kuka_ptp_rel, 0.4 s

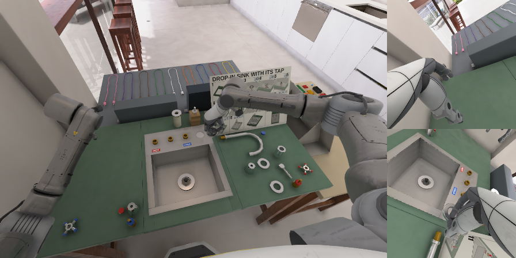R joints 51 53 -64 100 80 -63 -31, 607 -229 934, -4 -28 -96, 13 95 -28, 0, tips 18 41 122, 19 62 122, 7 49 67, -12 47 60. L joints 27 27 -20 102 9 -91 47, 681 304 1003, 0 0 -100, -94 -33 0, 91, tips 10 2 133, 26 -105 135, 7 -105 135, -11 -43 71. Torso joints 865. Base. Head -12 50. Camera 132 -17 1559, 63 -13 -77, -21 -98 0

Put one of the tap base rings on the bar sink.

R: PTP_REL {A1 7.57, A2 -14.85, A3 -3.31, A4 -14.92, A5 2.37, A6 -5.72, A7 -15.14}
L: PTP_REL {A1 -0.02, A2 0.01, A3 0.01, A4 0.09, A5 -0.01, A6 -0.05, A7 0.01}
